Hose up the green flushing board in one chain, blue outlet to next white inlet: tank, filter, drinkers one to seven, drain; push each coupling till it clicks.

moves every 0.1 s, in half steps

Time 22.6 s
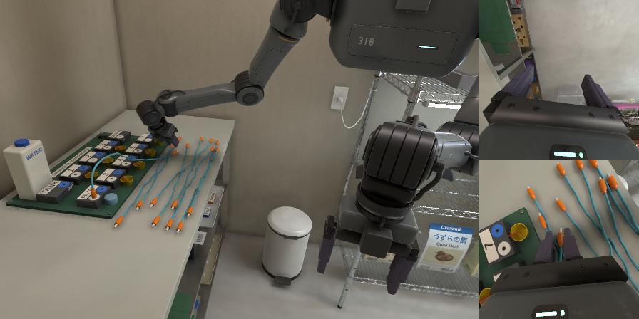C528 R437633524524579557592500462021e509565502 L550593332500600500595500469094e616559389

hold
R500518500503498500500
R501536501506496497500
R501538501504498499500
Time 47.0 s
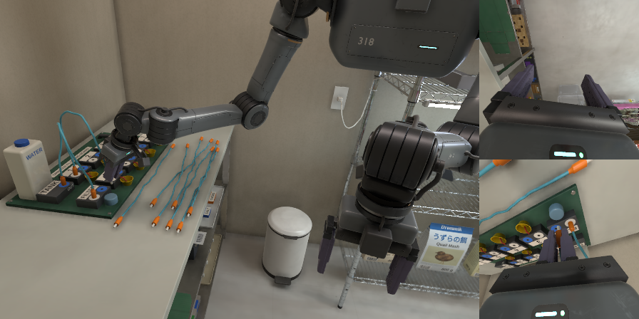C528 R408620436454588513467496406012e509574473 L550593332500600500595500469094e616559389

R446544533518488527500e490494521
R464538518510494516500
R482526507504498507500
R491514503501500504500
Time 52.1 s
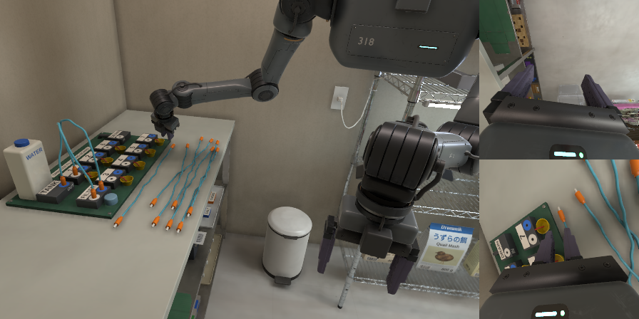C528 R431627529495583556592526470021e522564512 L550593332500600500595500469094e616559389

R514522586528468448500
R509532555522476459500
R504534524515484472500
R503524506507490485500
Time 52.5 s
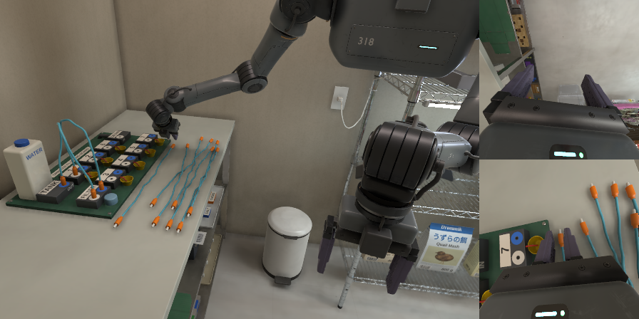C528 R433633539506573568599502489021e511558515 L550592332500600500595500469094e616559389

R501514501504496493500
hold
R499500499500500500500
hold
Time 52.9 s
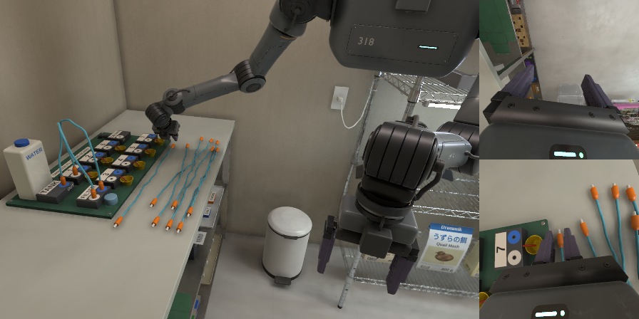C528 R433634539507572569599500490021e509558515 L550593332500600500595500469094e616559389

hold
R497522500500502500500
R494542500500504500500
R494542500
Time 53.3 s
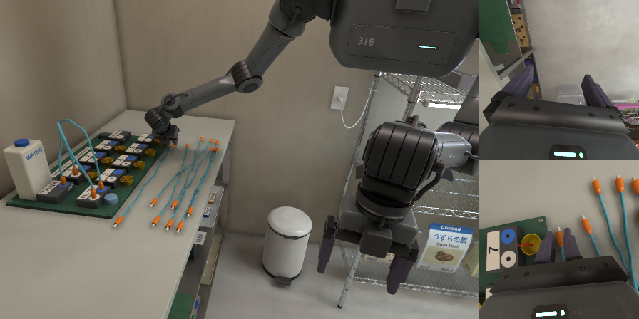C528 R432640539508572568599500488021e507558513 L550593332500600500595500469094e616559389

R497532500
R501518501
R500506500
hold
R499500499500500500479
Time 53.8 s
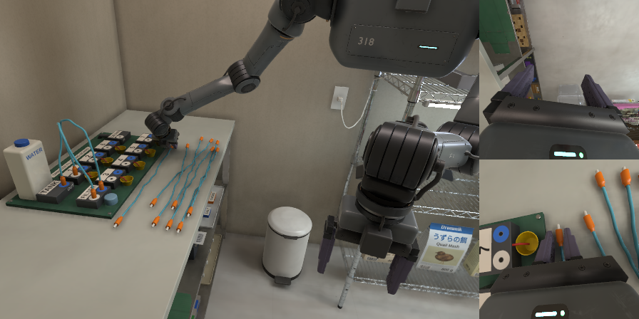C528 R432643540508572569599500488021e504558512 L550593332500600500595500469094e616559389

hold
R500500500
hold
hold
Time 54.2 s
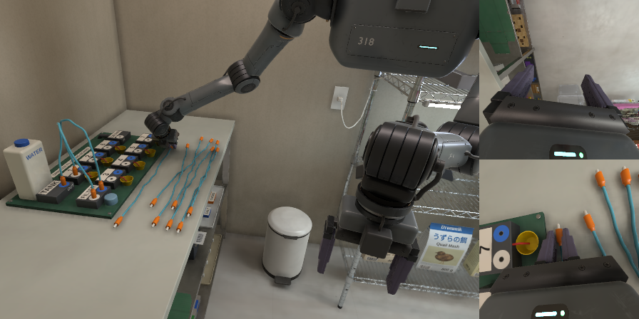C528 R432643539508572569599500488013e504558511 L550593332500600500595500469094e616559389

hold
hold
hold
R500474494493506507500
R499448487484514515500
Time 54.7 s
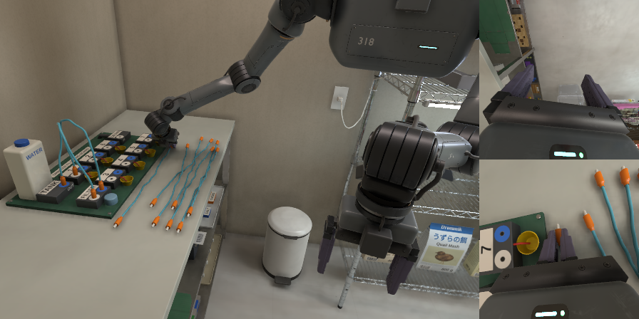C528 R432641539508574567599502486012e506558512 L550592332500600500595500469094e616559389

R498436472474524525500
R495436449467532535500
R492442432461536540500
R491450422458540543500
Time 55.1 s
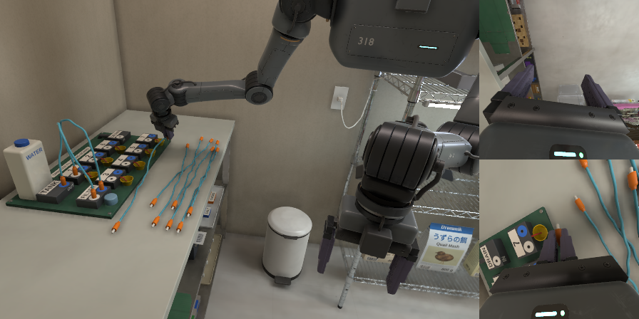C528 R431627529500589546591519463012e519567505 L550593332500600500595500469094e616559389

R484454421457542545500
R476456420457540545500
R464456423457540545500
R452454427457542545500
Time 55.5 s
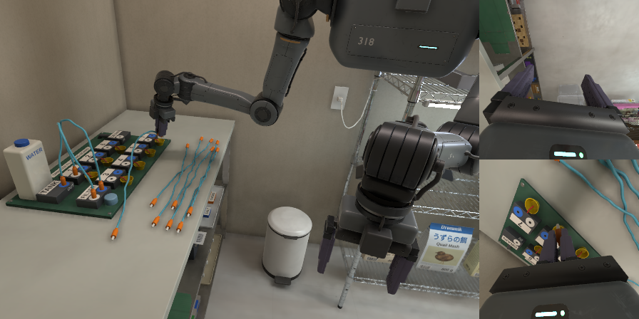C528 R427618514481596521569528434012e524576481 L550593332500600500595500469094e616559389

R440454433457540545500
R432454435458540546500
R426454435458540546500
R422458439458540543500
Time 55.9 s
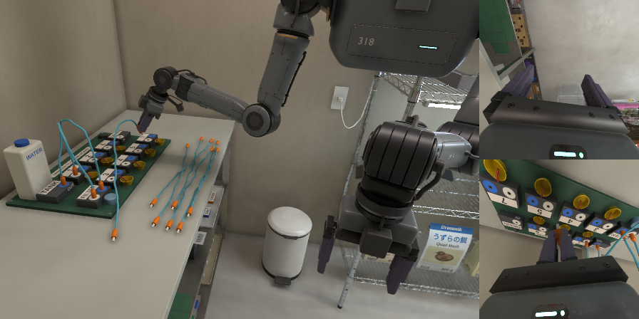C528 R411607497448586499531518407012e517576457 L550593332500600500595500469094e616559389

R416476448463534539500
R414498458470528532500
R423526472483516520500
R432548485493508510500
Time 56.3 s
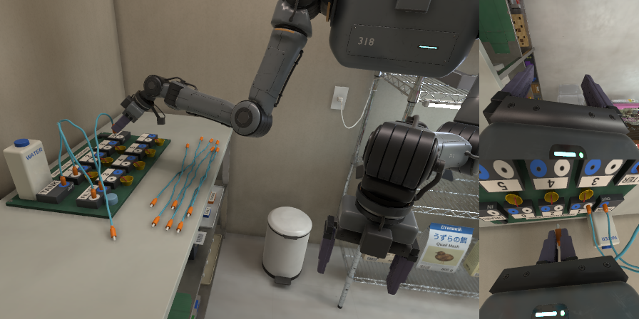C528 R393606487429570494509500400012e510572446 L550592332500600500595500469094e616559389

R438558493
R441562496
R442564498
R446562496
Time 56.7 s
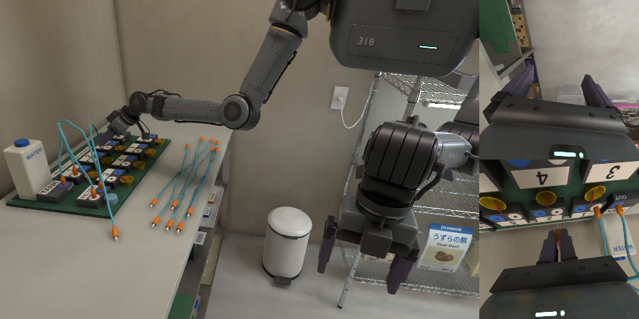C528 R379619486428569494507498400012e501570453 L550593332500600500595500469094e616559389

R458550497
R473534498
R486518500
R493510501
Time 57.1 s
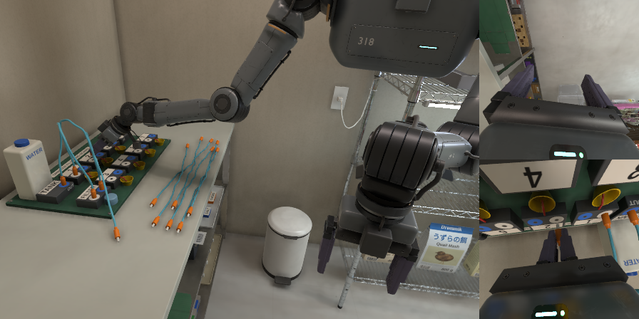C528 R372627485428569494507499400012e494567459 L550593332500600500595500469094e616559389

hold
hold
hold
hold
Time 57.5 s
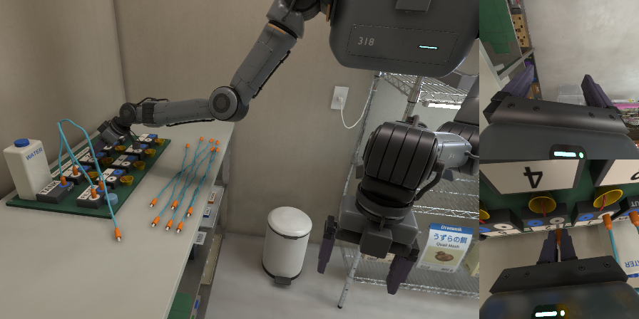C528 R372628486428569494507499400012e494567459 L550593332500600500595500469094e616559389

hold
hold
R500506500
R501512499500500503500
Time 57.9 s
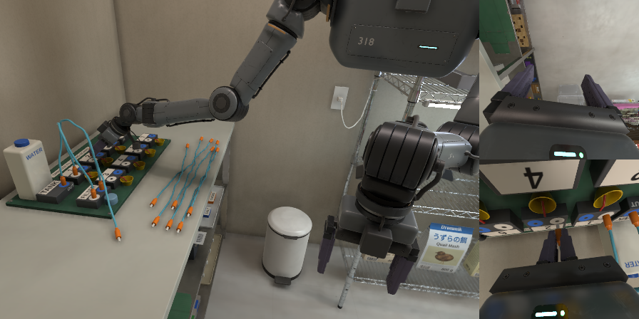C528 R372628486428569494507499400012e494567459 L550593332500600500595500469094e616559389

R503516497499500501500
R506522497
R509524497499500496500
R514532495499500493500
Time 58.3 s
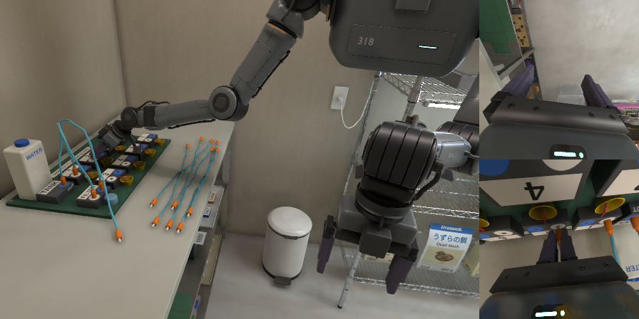C528 R372631485427568494507499400012e494567460 L550592332500600500595500469094e616559389

R517536492497500491500
R521540490
R523540489496500490500
R524542488
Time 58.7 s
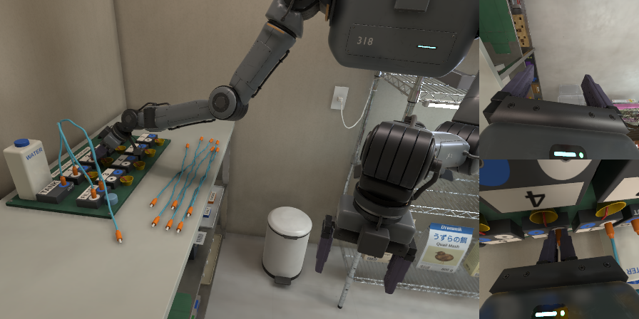C528 R372632486427568494507499400011e494567461 L550593332500600500595500469094e616559389

R524544488
hold
R524544488497498486500
hold
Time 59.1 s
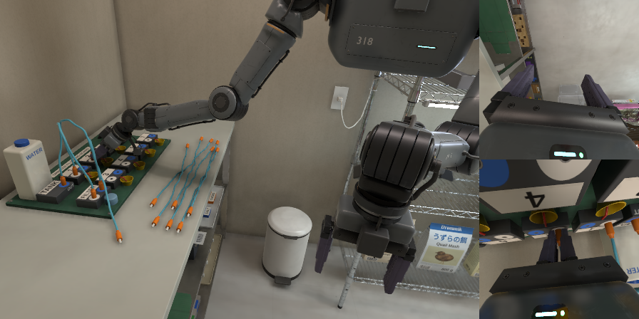C528 R372632486427568494507498400012e494567461 L549593332500600500595500469094e616559389

hold
R513522493499500493500
R503504497499500499510
R500500500500500500500
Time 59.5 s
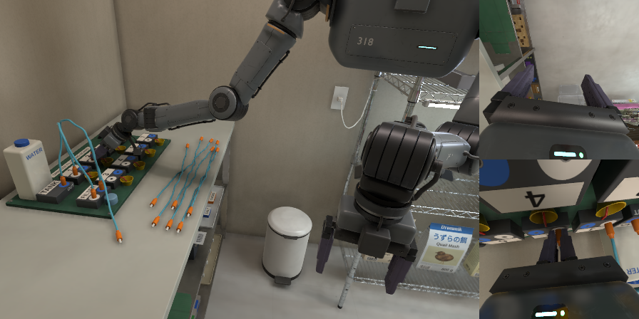C528 R372632486427568494507499400011e494567461 L550593332500600500595500469094e616559389

hold
hold
hold
hold
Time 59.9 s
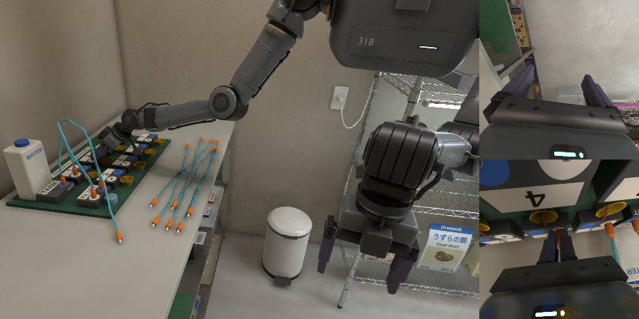C528 R372632486427568494507499400011e493567461 L550592332500600500595500469094e616559389

hold
hold
hold
hold
R503498500
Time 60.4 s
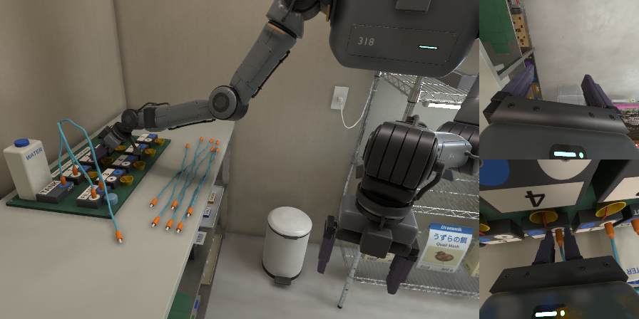C528 R372632486427568494507499400022e493567461 L550592332500600500595500469094e616559389

R521480502e522510476
R545460503
R565444504
R575432505
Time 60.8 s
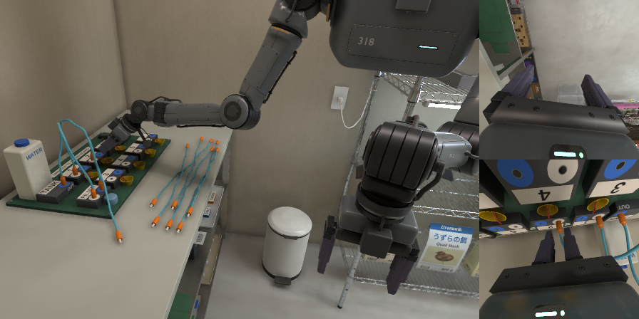C528 R383622486427568494507498400022e502570454 L550593332500600500595500469094e616559389

R579428504499500499500
R581432497496502499500
R580454464485510490500
R576480429473520481500e551490426
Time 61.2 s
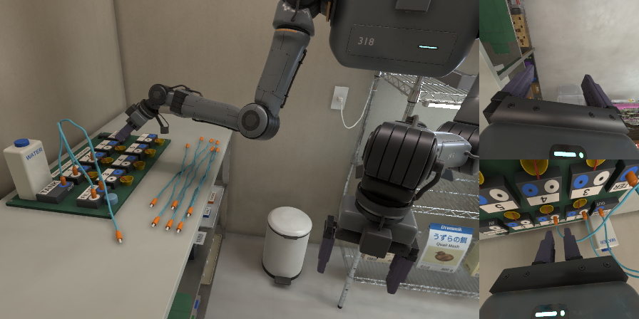C528 R399611484429570493503493400022e515572442 L550593332500600500595500469094e616559389

R565504398464526477500e551486429
R558522382458530474500
R553530376455532468500
R549530372457534464500
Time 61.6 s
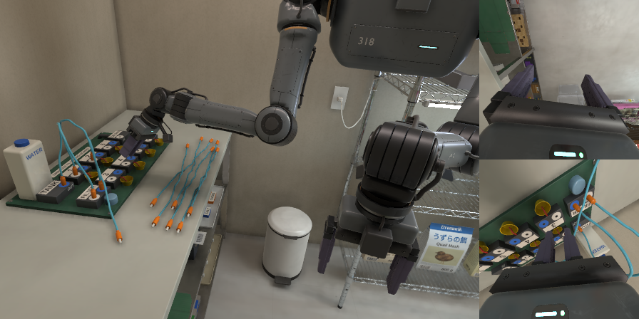C528 R413614456444581483473463411022e526569429 L550593332500600500595500469094e616559389

R543530372460534458500
R539530373461532451500
R529528377464530443500
R519526381467530440500
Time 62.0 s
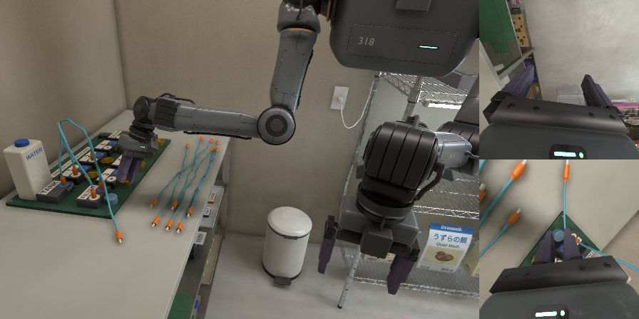C528 R421621428472591469438458434022e525570431 L550593332500600500595500469094e616559389

R513524387470528437500
R512522388468526436500
R510528398470526437500
R508536414471524439500
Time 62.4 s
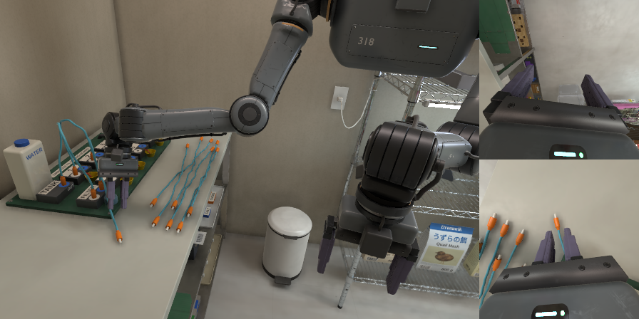C528 R424626407503588453413479455022e507564428 L550592332500600500595500469094e616559389

R506540444478518452500
R505536473485514467500
R504526490490508481500
R501514496494504491500
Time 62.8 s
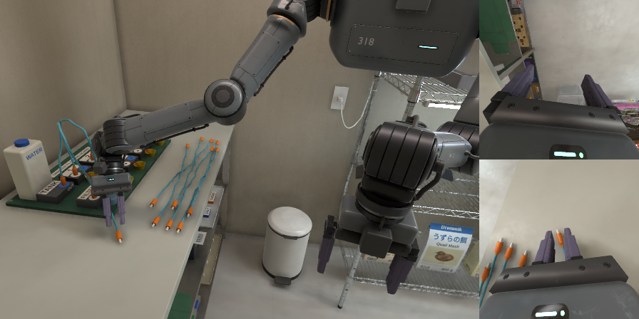C528 R425634399521577440406500466022e493556428 L550593332500600500595500469094e616559389

R499506499
R500502500
hold
hold
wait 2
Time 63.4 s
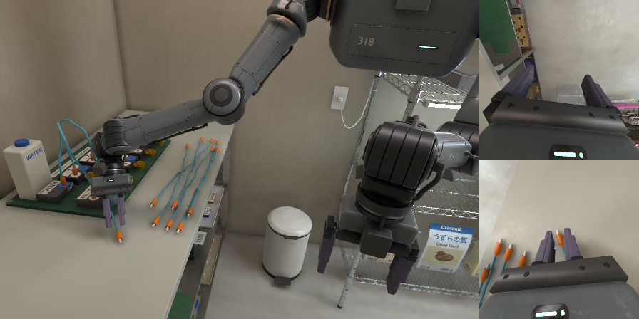C528 R425634399521577440406500467022e492555429 L550593332500600500595500469094e616559389

R503522503500498500500
R501542504500496500500
R501540504
R500530500
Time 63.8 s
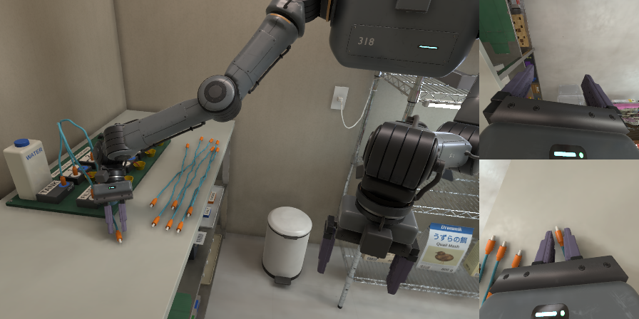C528 R425641399523577440406500465022e488554431 L550593332500600500595500469094e616559389

R501518499
hold
R499500501
R499500501500500500478
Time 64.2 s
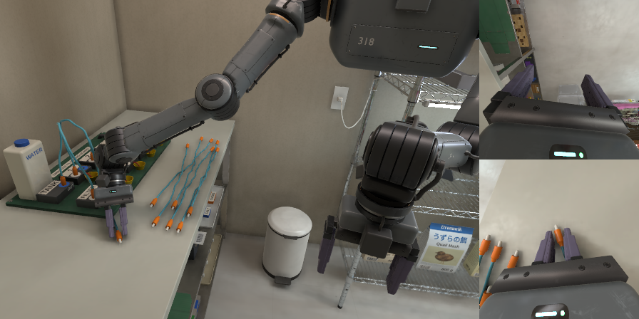C528 R425643399522577440406500465022e487554432 L550593332500600500595500469094e616559389

hold
R500500500
hold
hold
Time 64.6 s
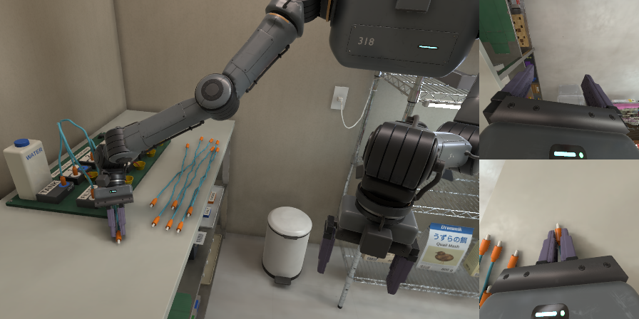C528 R425643399522577440406500465012e487554433 L550593332500600500595500469094e616559389

hold
hold
hold
R499476504507496510500
R496450513512492521500
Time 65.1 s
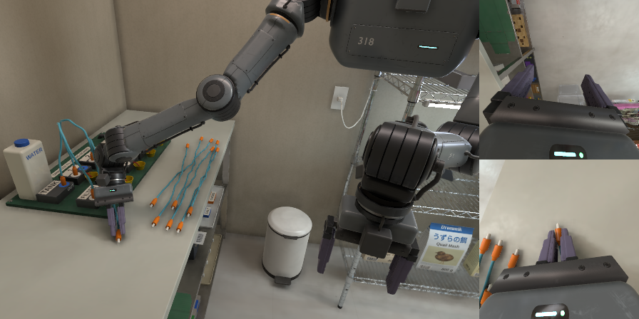C528 R425641400520579442407498464012e490555431 L550593332500600500595500469094e616559389

R495440527519488534500
R491440548525484546500
R489446566528482554500
R486452578530480560500
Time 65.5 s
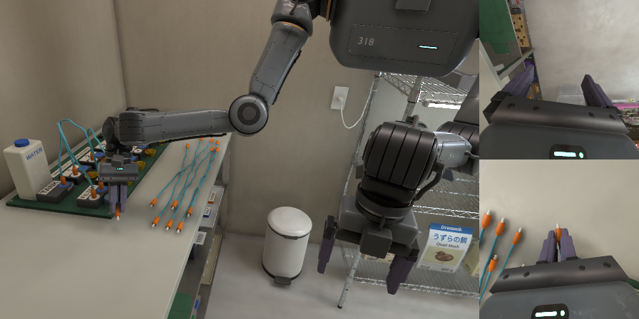C528 R423628409498591458416475452012e509565428 L550592332500600500595500469094e616559389

R482456585534478561500
R476454590537478559500
R468450596540476556500
R459446601545472552500
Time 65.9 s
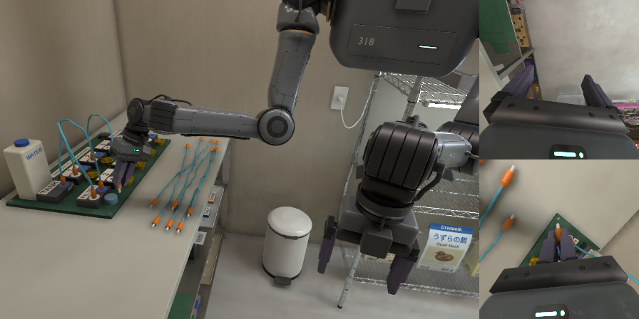C528 R418618429462590480441460430012e526572436 L550593332500600500595500469094e616559389

R449446603547472543500
R442446601550474535500
R435446599553474529500
R432452597552476525500
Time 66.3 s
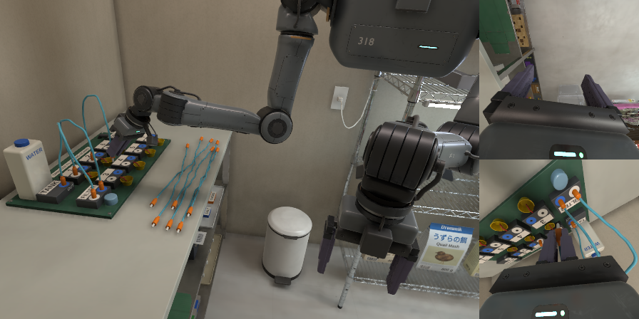C528 R405606451440580502468479408012e525577454 L550593332500600500595500469094e616559389

R431476584542480520500
R430502565532484516500
R434530541520492509500
R437550525508498503500
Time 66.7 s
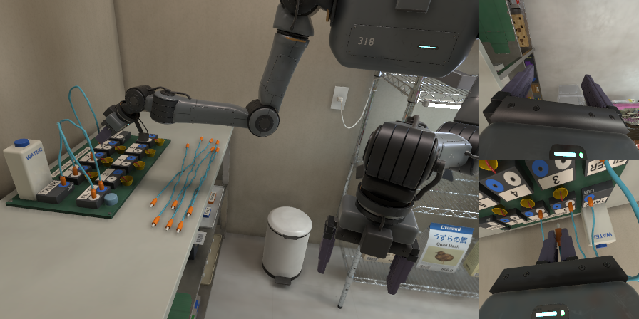C528 R390606466430570514481500402012e517576463 L550593332500600500595500469094e616559389

R442560515501500501500
R445564512
R446566511
R446564508
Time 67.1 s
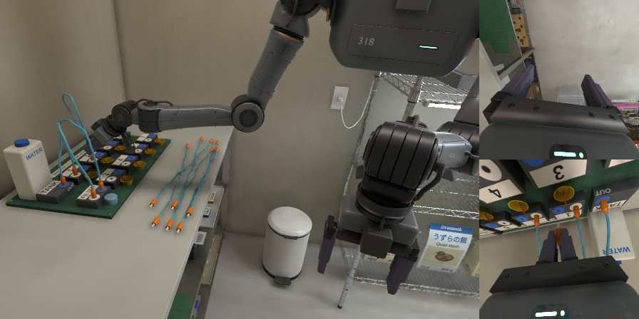C528 R377619469429569515481502402012e506573462 L550593332500600500595500469094e616559389

R457550505
R475534502
R487522501
R494512500
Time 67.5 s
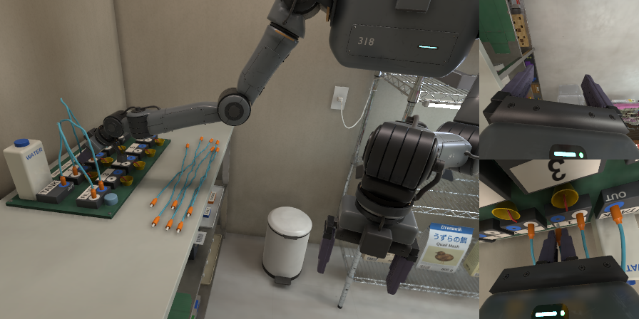C528 R370627470429569515481501402012e497569462 L550593332500600500595500469094e616559389

hold
hold
hold
hold
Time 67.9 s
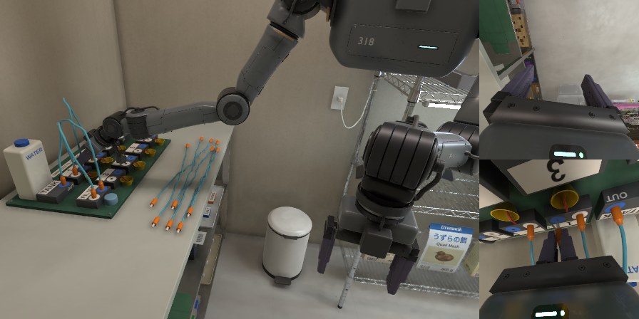C528 R370627470430569514481501402012e496568462 L550593332500600500595500469094e616559389

hold
hold
R497506500499500499500
R497512500
R501518499499500499500
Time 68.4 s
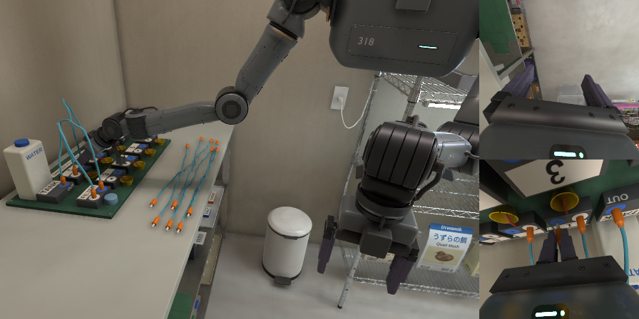C528 R370629470430570514481500402012e496568462 L550593332500600500595500469094e616559389

R507524499499500496500
R510526499
R514534497500498494500
R518538496500498492500
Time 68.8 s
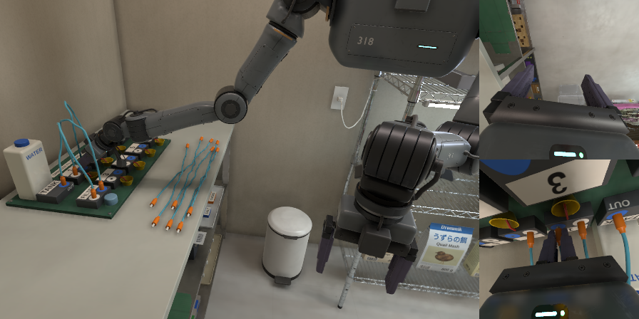C528 R370631470430570514481501402012e495568462 L550592332500600500595500469094e616559389

R524544496499500490500
R527548496497500489500
R528550495499498487500
R527546496
